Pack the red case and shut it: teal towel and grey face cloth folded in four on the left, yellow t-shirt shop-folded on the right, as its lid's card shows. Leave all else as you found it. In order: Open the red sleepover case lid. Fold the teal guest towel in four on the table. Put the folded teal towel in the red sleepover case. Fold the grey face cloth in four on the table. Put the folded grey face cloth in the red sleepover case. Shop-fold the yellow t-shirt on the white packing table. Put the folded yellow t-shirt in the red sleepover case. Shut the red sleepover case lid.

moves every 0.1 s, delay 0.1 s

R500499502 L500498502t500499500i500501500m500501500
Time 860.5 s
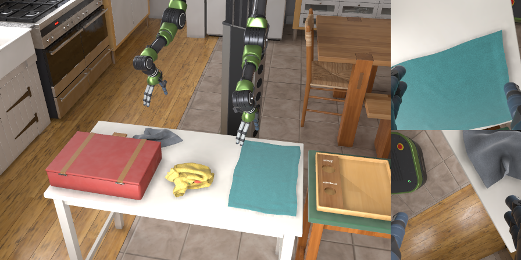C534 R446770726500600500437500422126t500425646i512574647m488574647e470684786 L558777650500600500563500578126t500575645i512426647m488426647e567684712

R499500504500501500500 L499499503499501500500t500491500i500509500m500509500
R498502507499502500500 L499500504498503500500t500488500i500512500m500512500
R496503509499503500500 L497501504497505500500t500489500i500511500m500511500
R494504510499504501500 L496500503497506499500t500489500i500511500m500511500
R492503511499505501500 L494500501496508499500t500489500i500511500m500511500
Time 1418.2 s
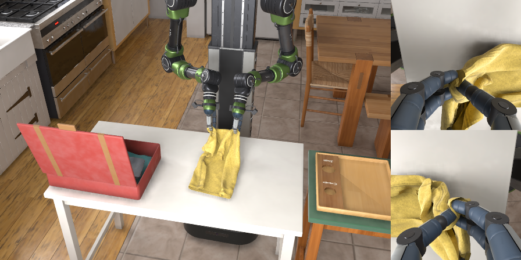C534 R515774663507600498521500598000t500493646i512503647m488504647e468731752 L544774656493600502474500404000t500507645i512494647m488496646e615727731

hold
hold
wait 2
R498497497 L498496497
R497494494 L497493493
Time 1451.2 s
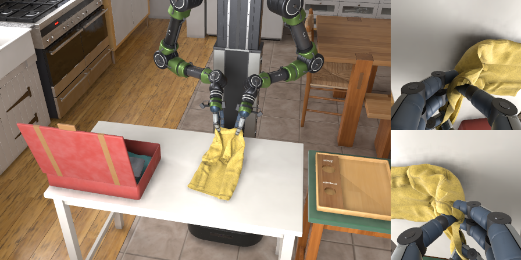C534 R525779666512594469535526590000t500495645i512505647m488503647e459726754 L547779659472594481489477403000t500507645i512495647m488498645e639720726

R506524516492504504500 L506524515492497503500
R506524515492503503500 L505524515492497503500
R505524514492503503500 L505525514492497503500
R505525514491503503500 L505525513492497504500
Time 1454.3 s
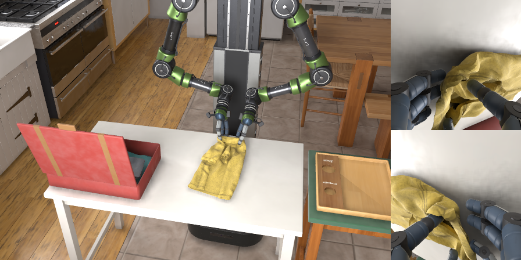C534 R529800677500585447539549578027t500477645i512521647m488521646e457728735 L550800669466585459500457410027t500523645i512479647m488479647e644720693

R500499501 L500499501t500499500
R500498502 L500498502
hold
R500498502 L500498502
R500498502 L500498502
hold
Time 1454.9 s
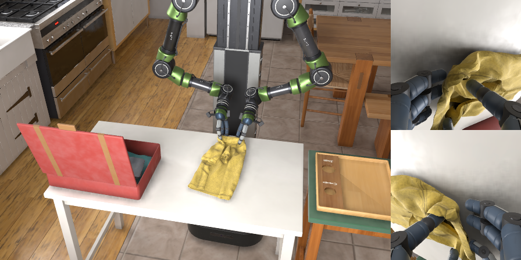C534 R529799677500585447539549578026t500477645i512521647m488521646e457728735 L551799669466585459500457410026t500522645i512479647m488479647e644720692

R500498501 L500498501
L500498501
hold
hold
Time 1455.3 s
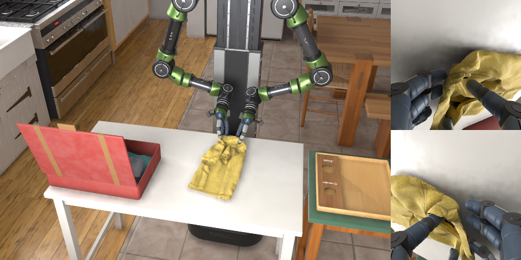C534 R529799677500585447539549578026t500477645i512521647m488521646e457728735 L551799670466585459500457410026t500522645i512479647m488479647e644720692

hold
R500497504 L502497503
R499493507501500500500 L503493506501501499500
R499487512503500499500 L505488510503501498500
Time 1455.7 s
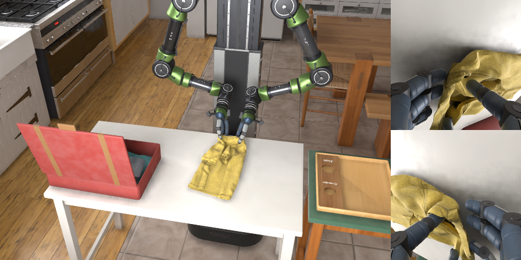C534 R529798678500585447539549578026t500477645i512521647m488521646e457728735 L551798670466585459500457410026t500522645i512479647m488479647e644719691

R498481513505499498500 L507482511506502497500
R495474509510498498500 L507475507509502495500
R491469502514497498500 L507470500512503492500
R488466493517496498500 L505468491514504490500
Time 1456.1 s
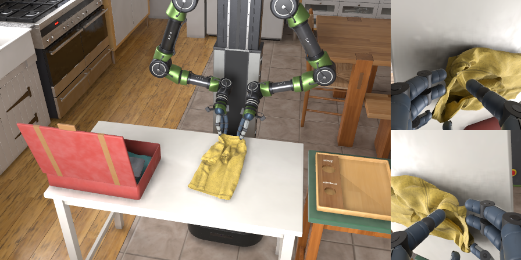C534 R528792681502589455538541583026t500477645i512521647m488521646e452726736 L553792673470589467496464407026t500522645i512479647m488479647e649716691

R487467485518496498500 L503468484514504489500
R486473477518496499500 L500471477514504490500
R484479470517497500500 L497475470513504490500
R484487464515497501500 L495482463511504491500
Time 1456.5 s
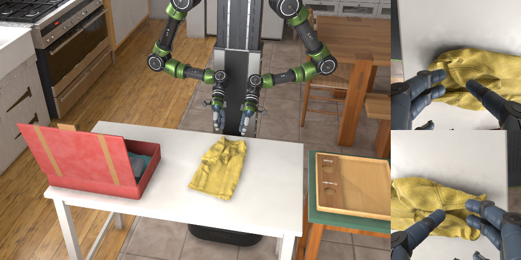C534 R524783676505596473536523591026t500477645i512521647m488521646e453725749 L554783668480596483489480403026t500522645i512479647m488479647e648716718

R484492460513498501500 L493487457509504492500
R484496459511499501500 L492491455508504493500
R485498459509500502500 L492493454507503494500
R486499460508500502500 L492495455506503495500
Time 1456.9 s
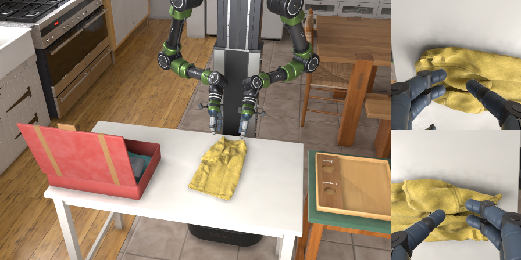C534 R520782666504599486534512593026t500477645i512521647m488521646e464727754 L552780657486599492485490402026t500522645i512479647m488479647e634721729

R487499461507500502500 L492496456504502495500
R488499462 L491497457503502496500
R488499463504500501500 L491497458502502497500
R490500466503500501500 L492498462502501498500
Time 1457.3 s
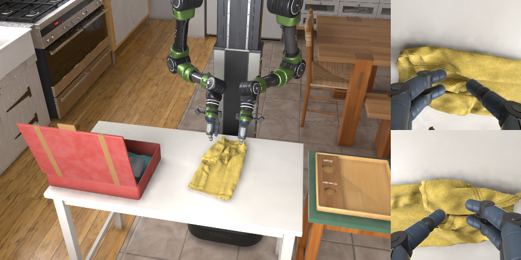C534 R516782654503600493534506594026t500477645i512521647m488521646e476731750 L550779644491600497482496402026t500522645i512479647m488479647e618728726

R491500470 L492499466
R494499477 L494499473
R495499483 L495499480500501499500
L497499488
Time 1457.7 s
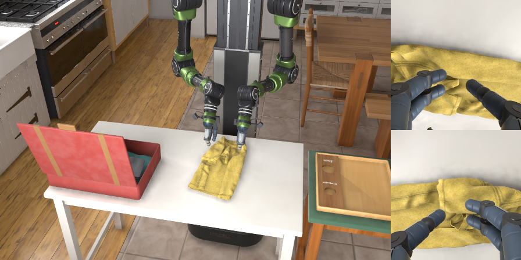C534 R513782645502600496534503594026t500477645i512521647m488521646e482733743 L547779633492600499482498402026t500522645i512479647m488479647e609731719

hold
hold
R500499500
hold
hold
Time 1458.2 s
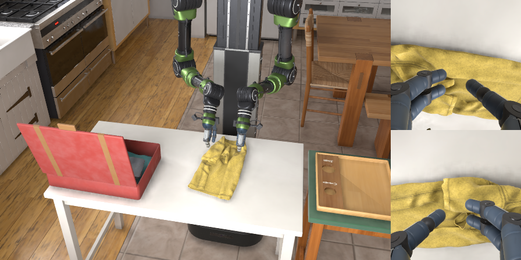C534 R513781643502600495534504594026t500477645i512521647m488521646e483733741 L547779631493600499481498402026t500522645i512479647m488479647e606732717

hold
B501500500
B509500500
B523500500
B537499500
B545499500
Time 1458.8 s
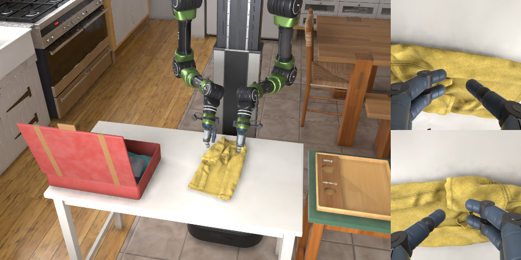C534 R512781639502600494534505594026t500477645i512521647m488521646e481733733 L546778627493600498481497402026t500522645i512479647m488479647e604732709

B545499500
R499501498 B537500500
B522500500
hold
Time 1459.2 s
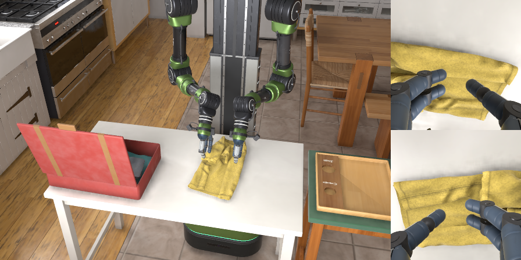C534 R507782621502600496534503594026t500477645i512521647m488521646e478733721 L541780609493600500481498402026t500522645i512479647m488479647e601732696

hold
hold
hold
hold
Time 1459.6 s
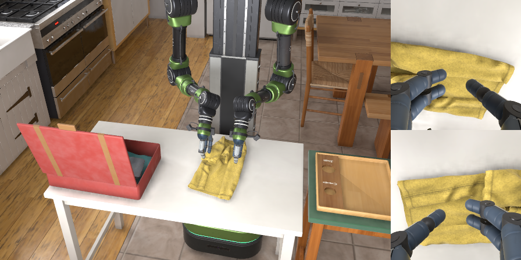C534 R507781622502600495534504594026t500477645i512521647m488521646e477733719 L541778610493600498481497402026t500522645i512479647m488479647e601732695

hold
hold
hold
hold
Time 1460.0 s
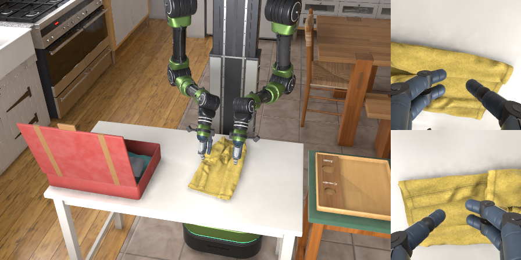C534 R507782620502600495534504594026t500477645i512521647m488521646e477733719 L541779608493600499481498402026t500522645i512479647m488479647e601732695

hold
hold
hold
R500500500500502500500t500496500i500504500m500504500 L501500498
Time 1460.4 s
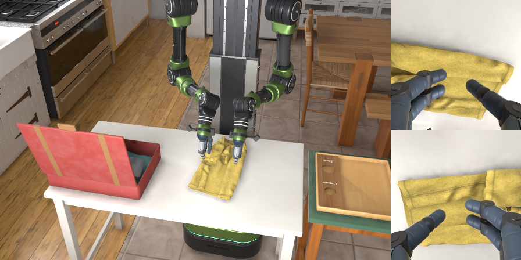C534 R507781621502600495534504594026t500477645i512521647m488521646e477733719 L541779609493600499481497402026t500522645i512479647m488479647e601732695

R500501501501505500500 L502500496500499500500
R500501501501508500500t500497500 L505499492501498501500
R501502501502512500500 L506499489
R500503500502516501500 L508499485502497501500
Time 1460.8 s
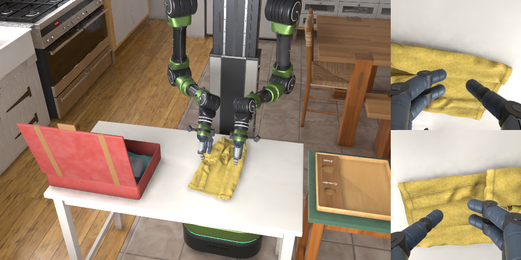C534 R507782621502600496537503593033t500474645i512524647m488524646e477733718 L541779608493600499481498402026t500522645i512479647m488479647e600732694

R500505500502519501500 L510500481502496501500
R500506500502521501500 L510500479502496501500
R501506500502523501500 L510500478502496501500
R501507501502523501500 L509500479
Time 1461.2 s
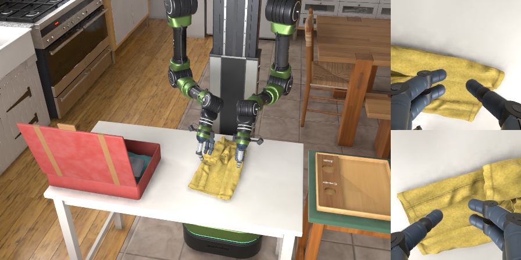C534 R507783621501600498556501583034t500474645i512525647m488525646e479734714 L544779601491600501485500401026t500522645i512479647m488479647e596733691

R501507501502524501500 L508499479501498501500
R501507501502523500500 L507499481501498501500
R501507500501524500500 L506499482
R501507500500523500500 L505500484501499501500
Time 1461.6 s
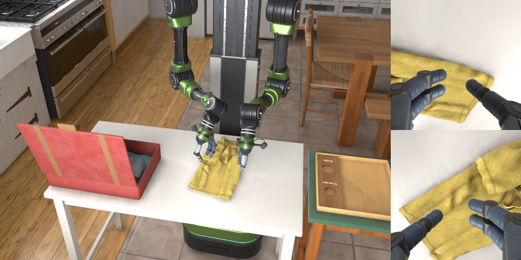C534 R507786621500600500574500567034t500474645i512525647m488525646e481734709 L547779595490599503488501401026t500522645i512479647m488479647e593734687

R500507500500523500500 L504500485500500501500
R501507500500523500500 L503501487500500501500
R501507500500524500500 L503501487500500501500
R501507500500524500500 L502501488500500501500
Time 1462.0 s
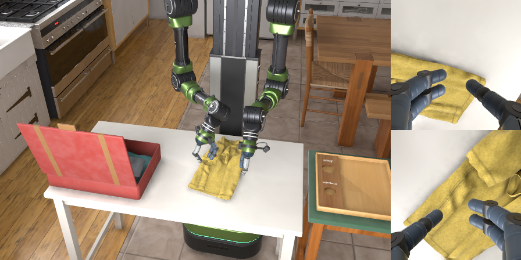C534 R507788620500600500587500550034t500474645i512525647m488525646e483734706 L548779591489599503488502401026t500522645i512479647m488479647e591734685

R501507500500524500500 L502502488500500501500
R500508500500523500500 L502502488500500501500
R500509500500523500500 L502503487500500502500
R500512500500523500500 L501504485
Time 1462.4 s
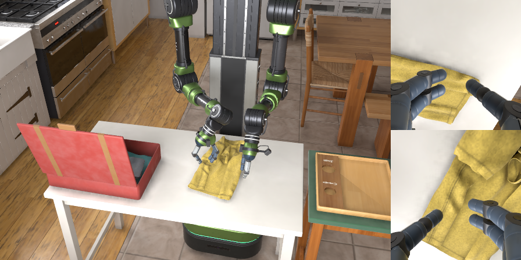C534 R508790620500600500596500526034t500474645i512525647m488525646e485734702 L548780587488599504488502401026t500522645i512479647m488479647e590734682

R500516501500523500500 L501504483
R500520501501520500500 L500505482
R500522501501516500500 L499506483
R500522501501511500500 L499506485
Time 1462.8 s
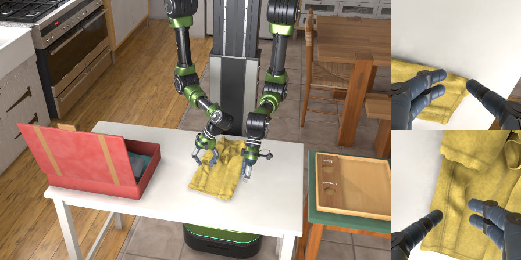C534 R508795620500600500600500503034t500474645i512525647m488525646e487733698 L549782582486599504488502401026t500522645i512479647m488479647e589734678

R500519500500507500500 L499506488
R500516501 L499504491
R500512501500503500500 L499503494
hold
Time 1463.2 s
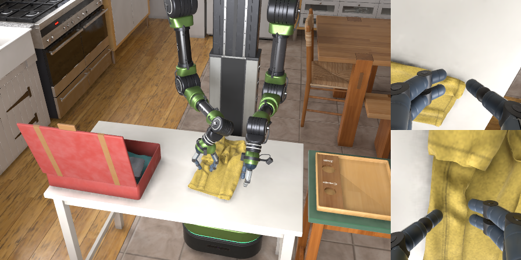C534 R508802620500600500600500493034t500474645i512525647m488525646e488733695 L548784577486599504488502401026t500522645i512479647m488479647e587734673

hold
hold
L500499500
hold
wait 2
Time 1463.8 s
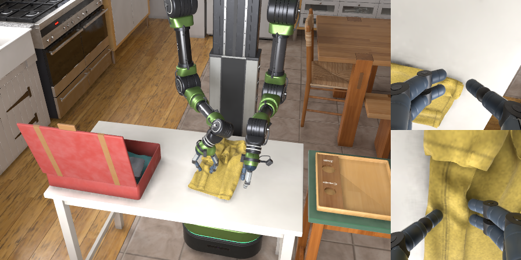C534 R508803620500600500600500491034t500474645i512525647m488525646e488733695 L548784576486599504488502401026t500522645i512479647m488479647e587733673

Rt500504500i500495500m500496500
Rm500495500
Rt500505500i500495500
Rt500505500i500495500m500495500
Rt500505500i500495500m500495500
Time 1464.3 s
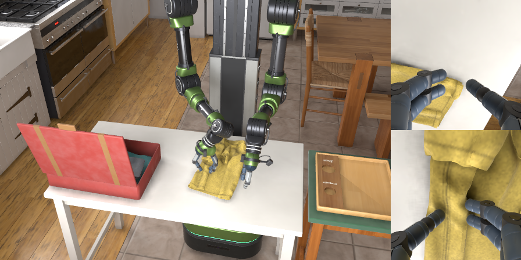C534 R508803620500600500600500491026t500478645i512520647m488521646e488733695 L548784576486599504488502401026t500522645i512479647m488479647e587733673

Rt500505500i500495500m500495500
Rt500505500i500495500m500495500
Rt500505500i500494500m500495500
Rt500505500i500494500m500495500
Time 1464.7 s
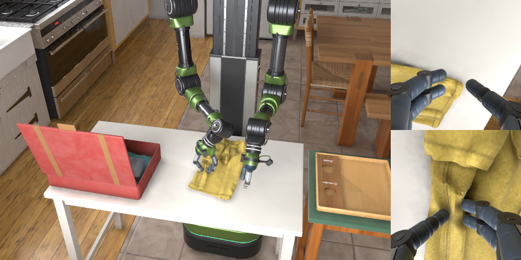C534 R508803620500600500600500491014t500484645i512515647m488515647e488733695 L548784576486599504488502401026t500522645i512479647m488479647e587733673

Rt500505500i500494500m500495500
Rt500505500i500494500m500495500
Rt500505500i500494500m500495500
Rt500505500i500494500m500495500
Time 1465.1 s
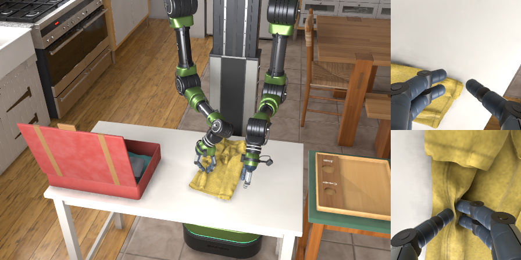C534 R508803620500600500600500491003t500489646i512508647m488510647e488733695 L548784576486599504488502401026t500522645i512479647m488479647e587733673

Rt500506500i500493499m500494500
R500500501t500502499m500493499
Rm500492499
Rt500516493i500487494m500489495
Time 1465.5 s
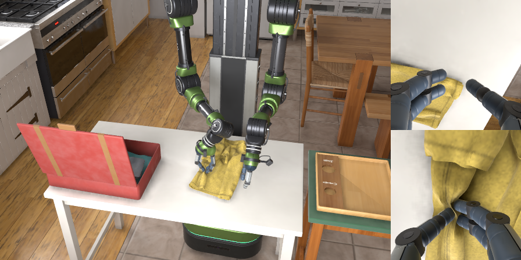C534 R508803620500600500600500491000t500490647i512506648m488507648e488733695 L548784576486599504488502401026t500522645i512479647m488479647e587733673

Rt500527485i500479488m500482489
Rt500535478i500473483m500475484
Ri500473484m500476485
R501500501t500532479m500477486
R501500501499500500500
R502500501
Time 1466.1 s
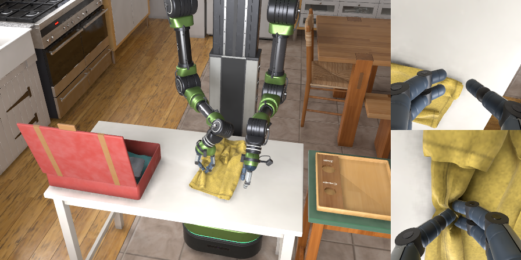C534 R508803620500600500600500491000t500492646i512504647m488504647e488733695 L548784576486599504488502401026t500522645i512479647m488479647e587733673

hold
hold
R501500501
hold
hold
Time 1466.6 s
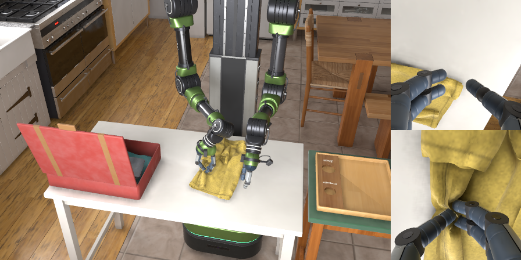C534 R509803620500600500600500491000t500492646i512504647m488504646e488733695 L548784576486599504488502401026t500522645i512479647m488479647e587733673

hold
hold
hold
R500500501
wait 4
R501499501500499500500
R502498501
R504496500500498500500
R506495499
R508496499500498500500
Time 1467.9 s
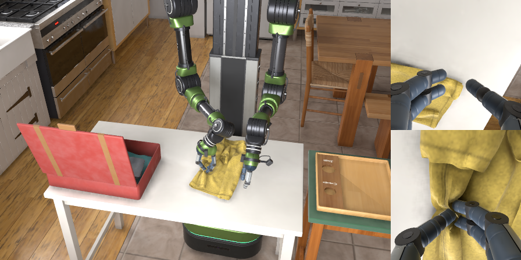C534 R509803620500600500600500492000t500492646i512504647m488504646e488733695 L548784576486599504488502401026t500522645i512479647m488479647e587733673

R509497499500498500500
R509498499500498500500
R509499498500498500500
R509499498500498500500
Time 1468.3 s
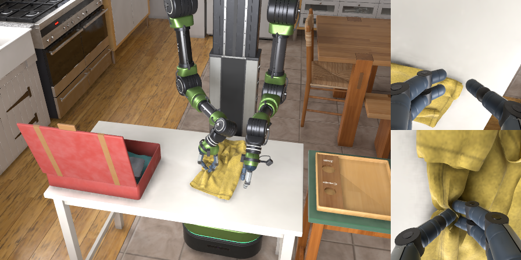C534 R512802619500600500600500495000t500492646i512504647m488504646e490733694 L548784576486599504488502401026t500522645i512479647m488479647e587733673

R509500498500498500500
R508499499500498500500
R506499499
R504499499
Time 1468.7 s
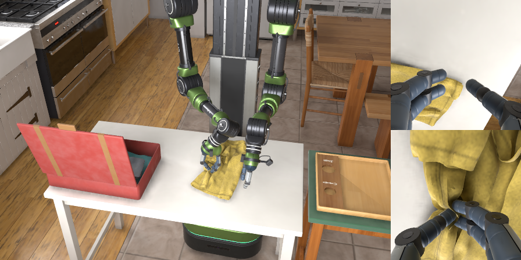C534 R515802619500600500600500497000t500492646i512504647m488503646e491732692 L548784576486599504488502401026t500522645i512479647m488479647e587733673

hold
hold
hold
hold
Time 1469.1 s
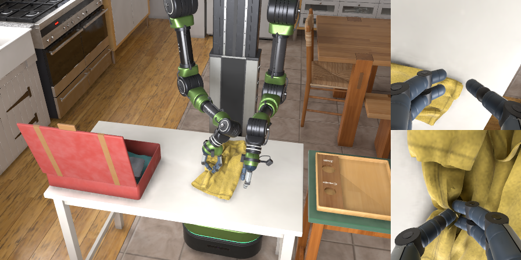C534 R515802618500600500600500497000t500492646i512504647m488503646e491732692 L548784576486599504488502401026t500522645i512479647m488479647e587733673

hold
R499498501
R497497502500499500500
R495494502
R493492503500498500500
R492490503500498499500
R491490503500497499500
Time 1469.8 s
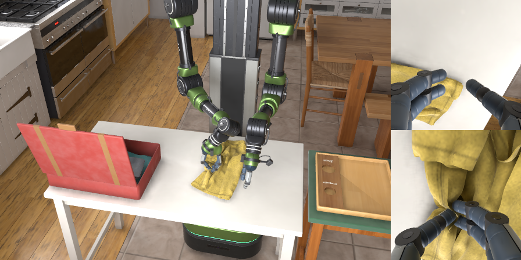C534 R514800619500600500600500498000t500492646i512504647m488503646e490733693 L548784576486599504488502401026t500522645i512479647m488479647e587733673

R491491503
R490491503500498499500
R489492503499498498500
R489492504499498497500
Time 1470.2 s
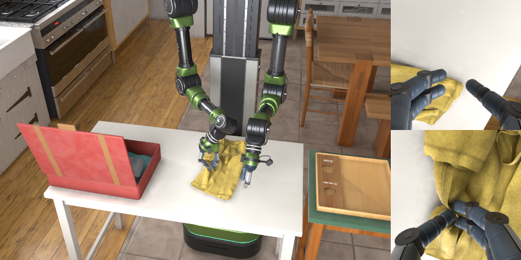C534 R511797619501600500600499501000t500492646i512504647m488503646e488733696 L548784576486599504488502401026t500522645i512479647m488479647e587733673

R488492504499498497500
R489492504499498496500
R490494503499498496500
R492496503
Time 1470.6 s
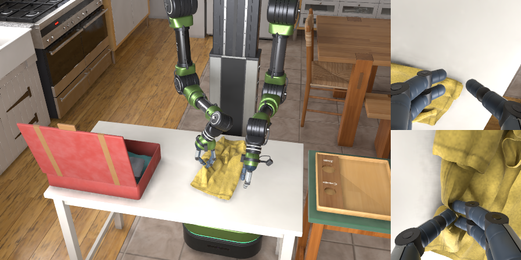C534 R508795620504600499600496502000t500492646i512504647m488503646e486733699 L548784576486599504488502401026t500522645i512479647m488479647e587733673

R495497502499499498500
hold
hold
hold
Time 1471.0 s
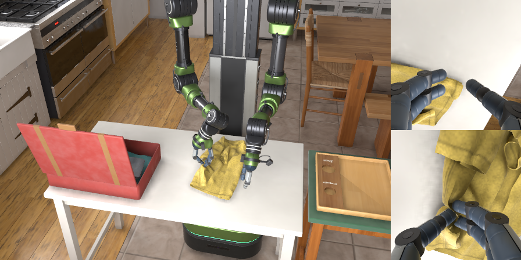C534 R506794620507600499600493504000t500492646i512504647m488503646e485734701 L548784576486599504488502401026t500522645i512479647m488479647e587733673

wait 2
R501500501
R503500500500501501500
R506501500500502502500
R508501499501503503500
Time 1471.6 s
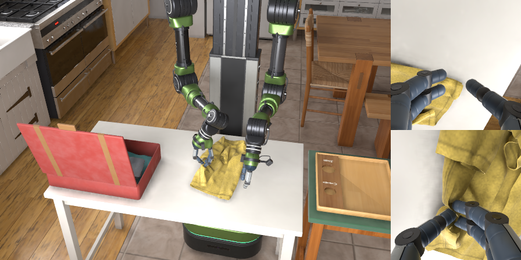C534 R507794620506600498600494503000t500492646i512504647m488503646e485734700 L548784576486599504488502401026t500522645i512479647m488479647e587733673

R509502499501503503500
R510503498501503503500
R510505498501503503500
R510506499501503503500
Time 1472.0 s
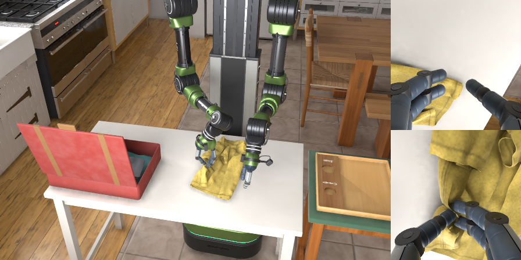C534 R509795620503600499600497500000t500492646i512504647m488503646e487733698 L548784576486599504488502401026t500522645i512479647m488479647e587733673

R509507499501503503500
R508508499
R506509499500502501500
R505510499
